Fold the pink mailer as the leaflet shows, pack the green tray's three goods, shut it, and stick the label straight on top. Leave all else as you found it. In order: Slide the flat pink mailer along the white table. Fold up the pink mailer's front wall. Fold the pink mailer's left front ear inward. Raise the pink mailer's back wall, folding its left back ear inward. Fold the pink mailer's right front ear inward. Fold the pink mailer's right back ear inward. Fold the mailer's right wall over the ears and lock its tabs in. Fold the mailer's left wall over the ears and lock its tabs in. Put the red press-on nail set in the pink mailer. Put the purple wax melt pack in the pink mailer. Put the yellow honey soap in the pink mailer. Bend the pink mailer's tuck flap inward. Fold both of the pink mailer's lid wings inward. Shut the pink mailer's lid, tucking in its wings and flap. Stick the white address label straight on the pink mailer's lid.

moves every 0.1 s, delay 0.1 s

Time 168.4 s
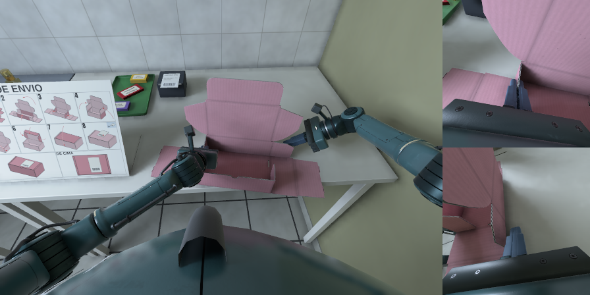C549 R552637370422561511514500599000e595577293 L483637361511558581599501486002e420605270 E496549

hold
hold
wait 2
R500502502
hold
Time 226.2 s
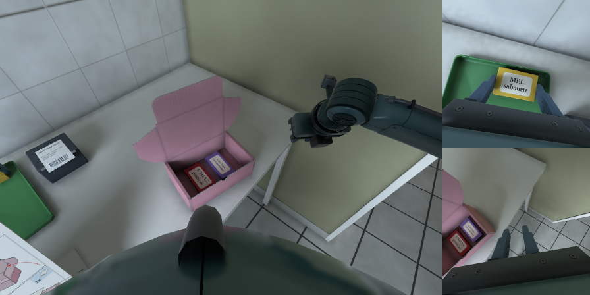C549 R548602342497589546600500506026e615564280 L313644334462587532564500577079e373559264 E496549

hold
L503474498
L508449495
L520443490
L534450490500501500500
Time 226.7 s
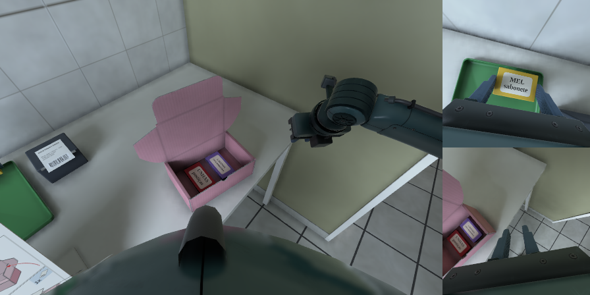C549 R548602342497589546600500506026e615564280 L316631332462587532564500577079e366547253 E496549

L549464492500502500500
L560478494500502500500
L565485494500502500500
L565487494500502500500
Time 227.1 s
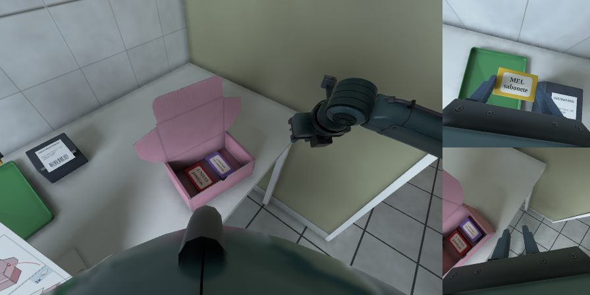C549 R548602342497589546600500506026e615564280 L339617329462587533566500575079e363543240 E496549

L566488494500503499500e499496497
L567488494500503499500e499496504
L567488494500502500500e501497511
L567489494500502500500e503499519
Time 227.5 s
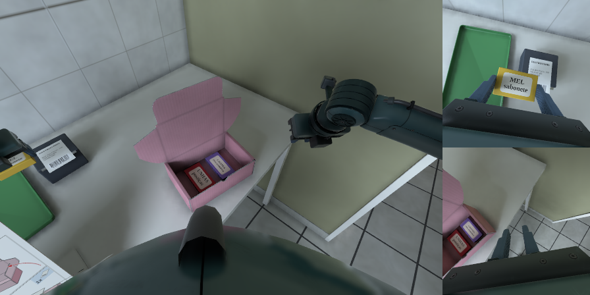C549 R548603342497589546600500506026e615564280 L368612326464587535569499572079e363542241 E496549

L567489493500503500500e504498525
L567489493499503499500e507497531
L567491492499503499500e511496538
L567493490e514498544
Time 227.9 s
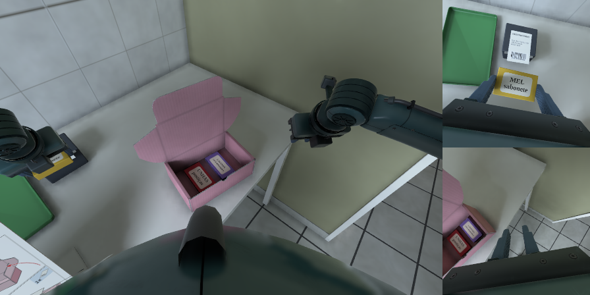C549 R548603342497589546600500506026e615564280 L397607324466587536572500570079e366540255 E496549

L567496488500502500500e521498549
L567498487500503500500e527499553
L566499486500503500500e535502555
L566500485499503499500e544506554
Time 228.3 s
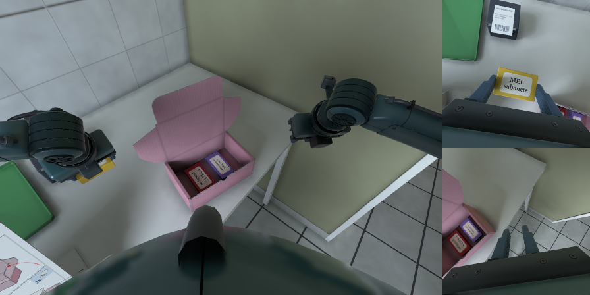C549 R548603342497589546600500506026e615564280 L427605318467586538574500567079e379540278 E496549

L566503490500503499500e551508552
L566505497500503499500e559508548
L563510510
L559515523500503500500
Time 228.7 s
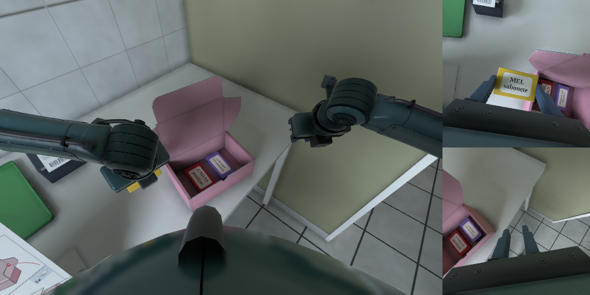C549 R548602342497589546600500506026e615564280 L456606316468587539577500564079e404543299 E496549

L553519534500504500500
L547521542500503499500e546511514
L545522545500503499500e545510510
L542521544501503499500e543513506
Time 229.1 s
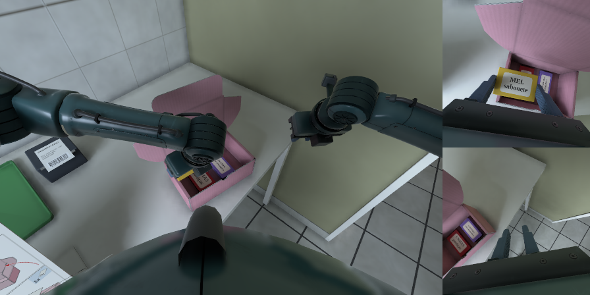C549 R548602342497589546600500506026e615564280 L479615332469587539579500561079e426550306 E496549

L526513529e528507503
L509504511e509501501
Le500501500
L498499501500501500500
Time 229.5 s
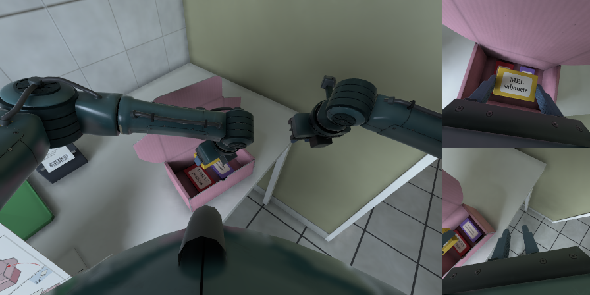C549 R548602342497589546600500506026e615564280 L488620341471587540580499560079e434552307 E496549

hold
hold
hold
hold
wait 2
